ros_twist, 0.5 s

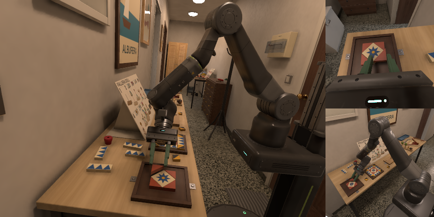R 556 235 49, 4 77 -64, 100 -4 1, 38. Camera 560 724 389, 0 -96 -29, -100 -3 9

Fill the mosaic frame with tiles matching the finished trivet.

twist: {linear: {x: 0.000, y: -0.004, z: -0.003}, angular: {x: 0.00, y: 0.01, z: 0.01}}
gripper: {position: 0.028}
